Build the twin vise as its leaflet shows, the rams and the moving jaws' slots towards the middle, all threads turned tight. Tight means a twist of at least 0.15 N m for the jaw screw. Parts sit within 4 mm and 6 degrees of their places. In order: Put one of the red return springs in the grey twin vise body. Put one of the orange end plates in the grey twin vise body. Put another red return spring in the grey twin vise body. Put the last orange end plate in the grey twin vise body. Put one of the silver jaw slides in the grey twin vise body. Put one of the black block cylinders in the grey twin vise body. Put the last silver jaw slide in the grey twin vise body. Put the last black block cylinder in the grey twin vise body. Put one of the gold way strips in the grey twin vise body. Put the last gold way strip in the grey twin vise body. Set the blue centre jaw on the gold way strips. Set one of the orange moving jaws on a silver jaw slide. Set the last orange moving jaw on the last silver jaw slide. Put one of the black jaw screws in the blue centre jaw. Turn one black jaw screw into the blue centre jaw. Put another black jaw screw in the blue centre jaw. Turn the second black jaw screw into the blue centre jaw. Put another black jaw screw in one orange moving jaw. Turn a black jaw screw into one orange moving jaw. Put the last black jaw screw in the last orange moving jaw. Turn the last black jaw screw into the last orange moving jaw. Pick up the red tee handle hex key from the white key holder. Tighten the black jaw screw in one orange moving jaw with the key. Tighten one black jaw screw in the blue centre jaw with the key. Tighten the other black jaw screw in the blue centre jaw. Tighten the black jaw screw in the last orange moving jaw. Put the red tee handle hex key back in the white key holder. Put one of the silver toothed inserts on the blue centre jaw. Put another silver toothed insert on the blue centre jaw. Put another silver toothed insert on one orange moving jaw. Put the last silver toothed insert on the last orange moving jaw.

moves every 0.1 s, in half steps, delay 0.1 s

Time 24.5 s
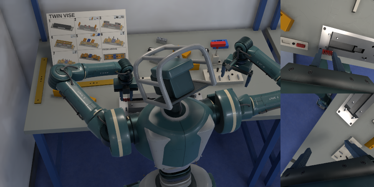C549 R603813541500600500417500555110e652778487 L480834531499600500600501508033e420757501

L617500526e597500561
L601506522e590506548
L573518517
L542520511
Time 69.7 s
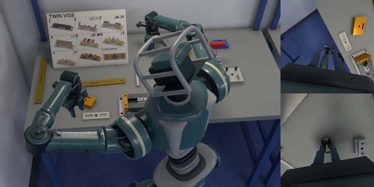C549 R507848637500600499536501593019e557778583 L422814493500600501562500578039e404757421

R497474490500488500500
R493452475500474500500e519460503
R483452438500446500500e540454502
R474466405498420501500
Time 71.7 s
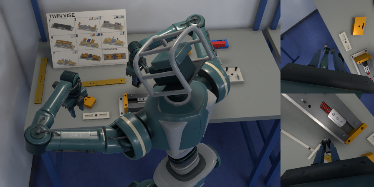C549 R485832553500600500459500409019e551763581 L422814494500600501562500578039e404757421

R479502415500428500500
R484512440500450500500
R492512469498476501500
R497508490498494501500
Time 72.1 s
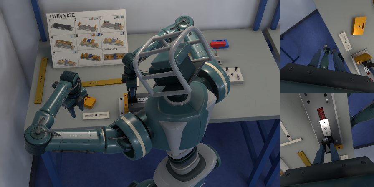C549 R481833536500600500506500400019e541765579 L422814493500600501562500578039e404757421

R500502500500500500500
hold
R500498500
hold
hold
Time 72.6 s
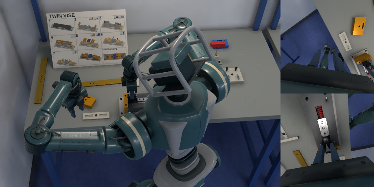C549 R481834536500600500507500400019e541765579 L422814494500600501562500578039e404757421

R500500500498500501500
R502504499
R502506501499502502500
R500508500
R500510500
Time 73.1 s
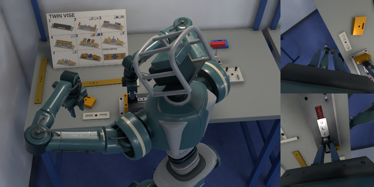C549 R481835536499600499506499400019e542766579 L422814494500600501562500578039e404757421

R500512500
R500510500
R500510500
R500512500
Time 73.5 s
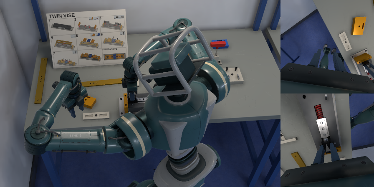C549 R481837536499600499506499400019e541767579 L422814493500600501562500578039e404757421

R500516500
R502518499
R502512499
R502510499
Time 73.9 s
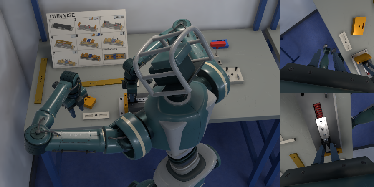C549 R481840536499600499506499400019e541769579 L422814494500600500562500578039e404757421

R502510499
R502510499
R502510499
R502506499
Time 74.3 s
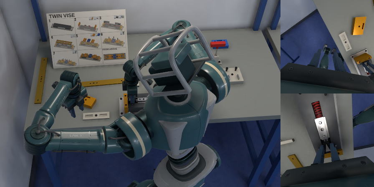C549 R481842536499600499506499400019e541770579 L422814494500600501562500578039e404757421

hold
hold
R502504499499500498510
R502502499499500498507
R500498500
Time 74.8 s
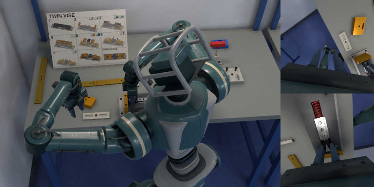C549 R481843536499600500506500400024e541770579 L422814493500600501562500578039e404757421

R499490502
R502468506499504498500
R506448515499514496500
R520456552500536492500
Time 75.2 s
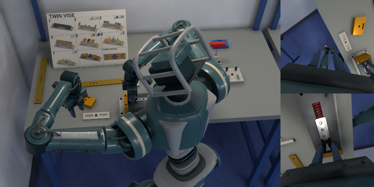C549 R481838537500600499503499400026e542767580 L422814494500600501562500578039e404757421

R537478591499560488500e564482516
R547496612496576485500e575492517
R549504613495586483500
R548508607493590481500
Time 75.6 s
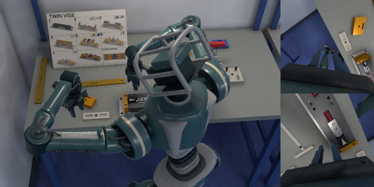C549 R489833556508600495457498410026e557766583 L422814494500600501562500578039e404757421

R542508603489594484500
R539508597488594487500
R538508593487594489500e546512502
R533508592484594494500e544512501
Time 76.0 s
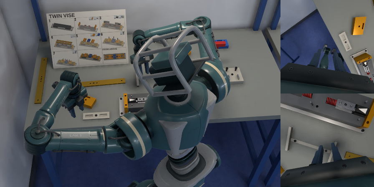C549 R498835579510597478409500459026e568769584 L422814494500600501562500578039e404757421

R529506592482594496500e539516500
R529506592484592500500e543514497
R527506592484592502500
R526506597485594506500
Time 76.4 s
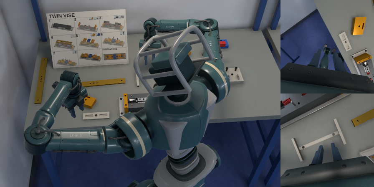C549 R505836599490593464404500529026e577772583 L422815493500600501562500578039e404757421

R527506598488594509500
R528506604491594511500
R528506611492594515500
R530508618494592516500e531508492
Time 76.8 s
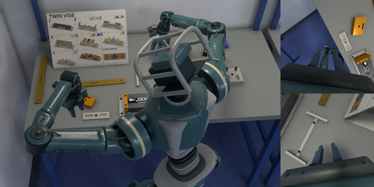C549 R511837621459587473447501585026e585777582 L422814493500600501562500578039e404757421

R535506623498592517500
R538506624502586516500
R537510621504576514500
R528516596505556511500
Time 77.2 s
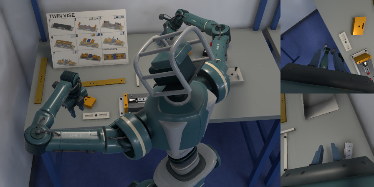C549 R519839648441580505510501599026e588779581 L422814493500600501562500578039e404757421

R519522563504538507500
R508516531503520503500
R501506510
hold
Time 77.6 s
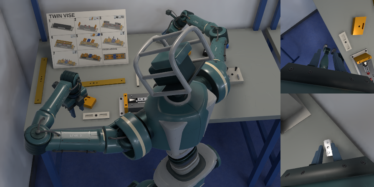C549 R523842660440577521534501594026e586782582 L422814494500600501562500578039e404757421

hold
hold
hold
R500500500500500500506
hold
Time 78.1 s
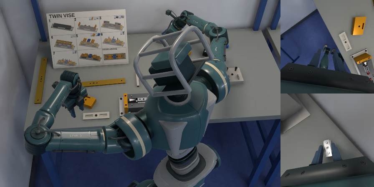C549 R522842660440577521534500594026e586782582 L422814493500600501562500578039e404757421

hold
hold
R498500501
R494500500501500502500
R494508500
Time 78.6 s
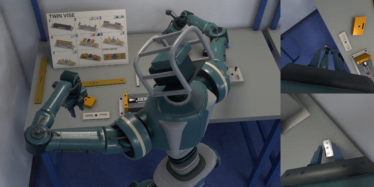C549 R522842660440577522534500594032e586782582 L422814493500600501562500578039e404757421

R498522499
R500526500
R500518500
R500510500
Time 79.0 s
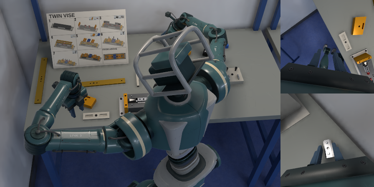C549 R522846660439577522534501594032e585784582 L422814494500600501562500578039e404757421

hold
hold
hold
R500500500500500500477
hold
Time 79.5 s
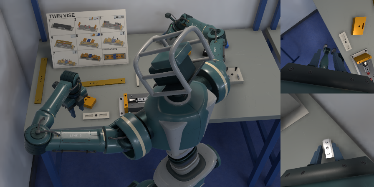C549 R522847660439577522534500594032e584785582 L422814494500600501562500578039e404757421

hold
hold
hold
hold
R500486494500494500500
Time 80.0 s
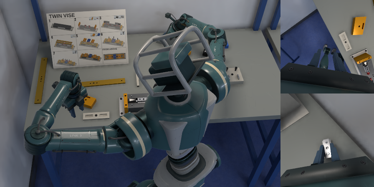C549 R521847660439577522534500594019e585785582 L422814493500600501562500578039e404757421

R501462481500484500500
R500448448501464502500
R506458401501438502500
R511474371501418502500
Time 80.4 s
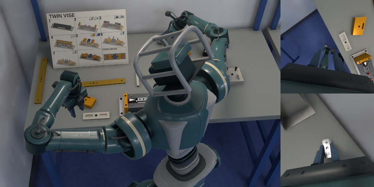C549 R522840651437577510515500599019e592781580 L422814494500600500562500578039e404757421

R512482362498404501500e525492491
R513486364498398501500e504492499
R517488371498398501500e493492504
R521488378496398501500
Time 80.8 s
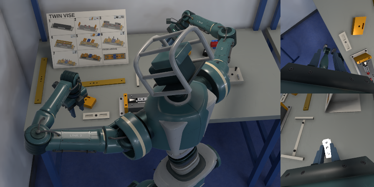C549 R525837622446577467447499585019e595779579 L422814494500600500562500578039e404757421

R522488384496398501500
R522488388498396501500
R523488392498396501500
R524488396498398501500e479488508
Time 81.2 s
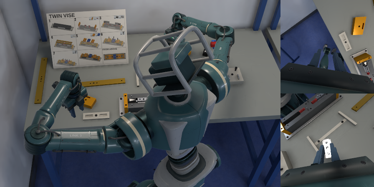C549 R530835598484577439403500524019e591779580 L422814494500600500562500578039e404757421

R525488400498398501500e479484508
R525488402498398499500
R523490401498398499500
R520488399498398501500e465486507
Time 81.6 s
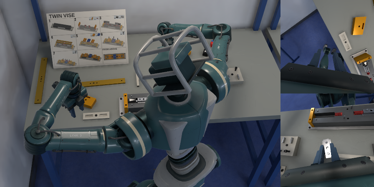C549 R535834576532577445413501451019e587776582 L422814494500600500562500578039e404757421

R518488398498398501500e449464510
R517488394498402499500e437456511
R514488391498406499500e415452508
R511494404498422499500e405464503
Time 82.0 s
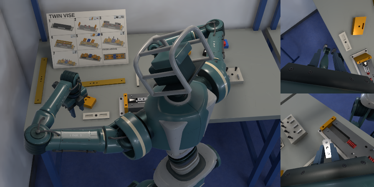C549 R539832554561577482469501405019e573768583 L422814494500600500562500578039e404757421

R509508427498444499500e417488500
R506514453498466499500e442506499
R502512479e473504501
hold
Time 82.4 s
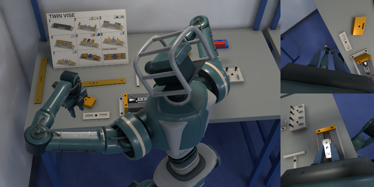C549 R541834540564577505506501400019e560767583 L422814494500600500562500578039e404757421

hold
R499500498
hold
hold
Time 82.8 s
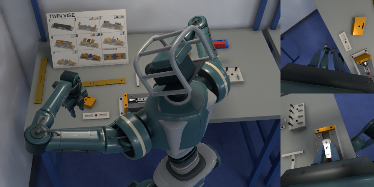C549 R541834540564577504506501400019e560767583 L422814494500600501562500578039e404757421

R501500502
R501502504498498501500
R501504502
R500506500
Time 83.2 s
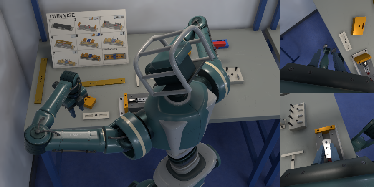C549 R541835540563577504507500400019e561768583 L422814494500600501562500578039e404757421

R500510500
R500510500
R500510500
R500510500
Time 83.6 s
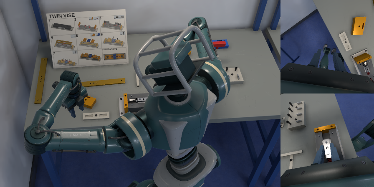C549 R541837540564577504507500400019e560769584 L422814494500600501562500578039e404757421

R500510500
R500508500
R499508498
R499510498
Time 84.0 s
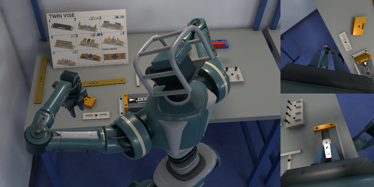C549 R541840540563577504507500400019e560771584 L422814494500600501562500578039e404757421

R500510500
R500510500
hold
hold
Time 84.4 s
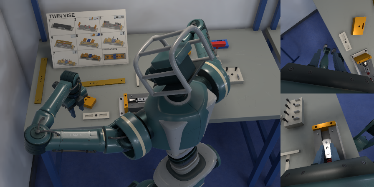C549 R541842540564577504507500400019e559772584 L422814493500600501562500578039e404757421

R498500499500500500513
hold
R500498500
R500492500
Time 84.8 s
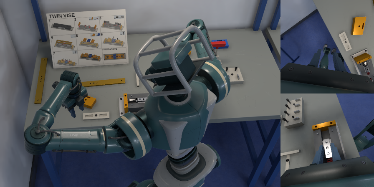C549 R541842540564577505507501400023e559772584 L422814494500600501562500578039e404757421

R500464500498502501500
R500436508499506502500
R499440548500522508500
R502466591501538512500
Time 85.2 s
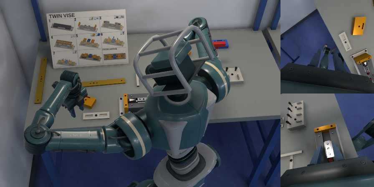C549 R541833542562578502503500400032e568766584 L422814493500600501562500578039e404757421

R502486615502550516500e614492486
R502500622505556517500e599500482
R504506623507562519500e582508480
R509506626512566520500
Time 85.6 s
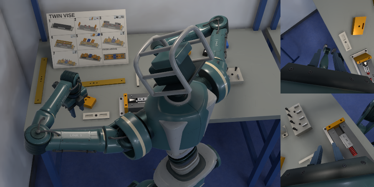C549 R541830566548586482465500406032e590766580 L422814493500600501562500578039e404757421

R519508625515568519500
R533508622517570518500
R548508617521572517500
R562506614525574514500
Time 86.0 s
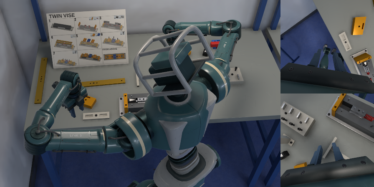C549 R547831593523593472423499436032e603770575 L422814494500600501562500578039e404757421

R576506604525574510500
R586506597524570506500
R597506590526566503500
R602510586525564501500
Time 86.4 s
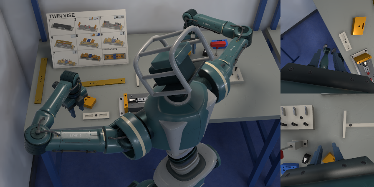C549 R563832615503598481401500484032e614773568 L422814493500600501562500578039e404757421

R601526580522560498500
R590544573519552495500
R564556551515538496500
R534558526512526497500e498502499
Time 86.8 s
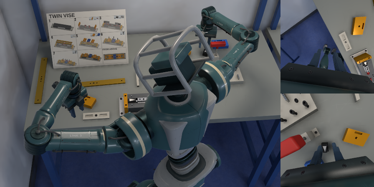C549 R583839631499600496403500525032e617775566 L422814494500600501562500578039e404757421

R515538510
R503514503
hold
hold
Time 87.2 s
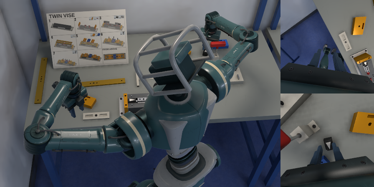C549 R586846633499600499406500533032e617775566 L422814493500600500562500578039e404756421

R495500504502500499500
R491500506504500501500
R493506504
R500512500
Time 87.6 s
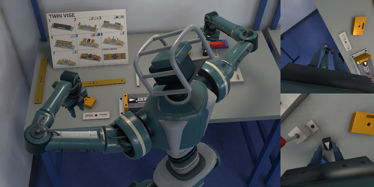C549 R585846634499600501405499533032e617775566 L422814494500600501562500578039e404756421

R500514500
R500510500
hold
R500502500
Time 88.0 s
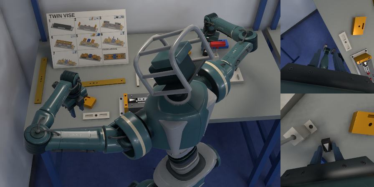C549 R585848634499600501406499533032e616775566 L422814494500600501562500578039e404756421

hold
hold
R500500500500500500477
hold
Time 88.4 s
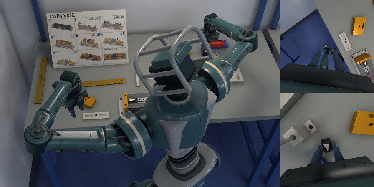C549 R585848634499600501406499533032e616776566 L422814494500600501562500578039e404756421

hold
hold
hold
hold
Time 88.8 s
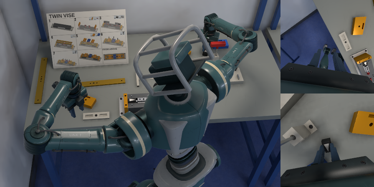C549 R585848634499600501406499533019e616776566 L422814493500600501562500578039e404756421

R500494500500502500500
R500472500500508500500
R496442501500518500500
R484414496500540500500
R466402490502562499500
